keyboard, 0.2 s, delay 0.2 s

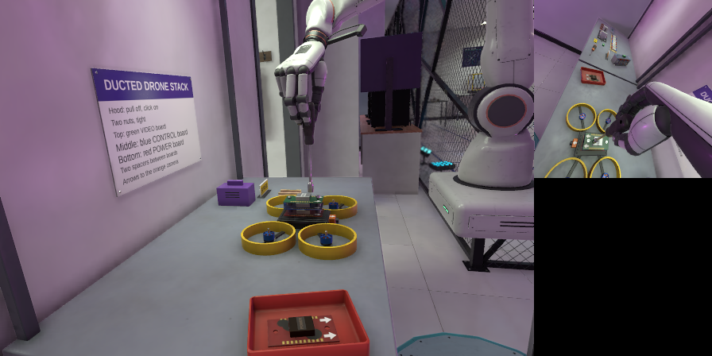R 103 53 821, -2 100 0, -62 -1 -78, 25, tips 21 43 176, 34 91 178, 9 89 178, -15 61 80, -31 59 72. Base. Camera 1215, -2 25 97, 100 8 0

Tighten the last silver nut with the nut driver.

> x15
